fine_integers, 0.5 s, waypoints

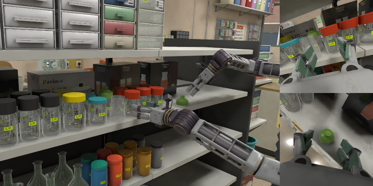R 598 -287 1169, 61 -9 -79, -15 -99 0, 83. L 814 72 1143, 80 -60 -1, -60 -80 0, 74. Camera 652 1107 1435, 16 -96 -21, -98 -17 4
59815,-28679,116916,29192,-2273,10037,8274,81386,7151,114269,18603,-6243,18400,7375

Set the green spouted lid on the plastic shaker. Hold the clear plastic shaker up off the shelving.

59926,-28631,116866,29194,-2272,10026,8275,84726,12574,113904,18553,-6262,18409,7376
